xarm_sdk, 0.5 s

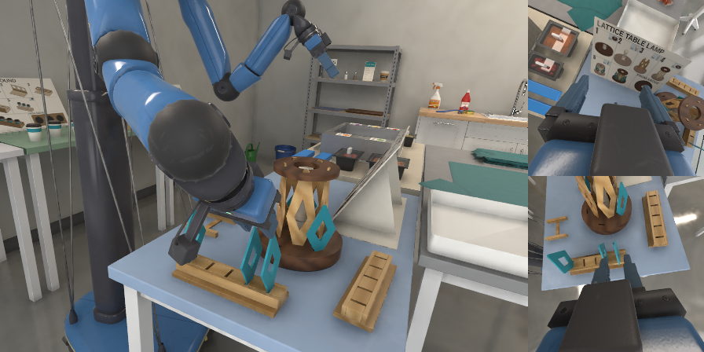R 499 -463 189, 19 70 -69, 97 -26 0, 28. L 581 200 421, 65 -2 -76, -3 -100 0, 94. Camera 580 -894 409, -17 94 -31, 98 20 7
right.set_servo_cartesian([499.0, -463.2, 189.4, -179.9, -46.3, 75.0])
right.set_gripper_position(255)
left.set_servo_cartesian([581.2, 199.7, 421.5, 179.8, -40.8, -1.6])
left.set_gripper_position(850)

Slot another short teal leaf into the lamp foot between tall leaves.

right.set_servo_cartesian([499.7, -463.6, 143.5, -179.8, -46.3, 75.0])
left.set_servo_cartesian([582.0, 199.5, 375.2, 179.8, -40.8, -1.6])
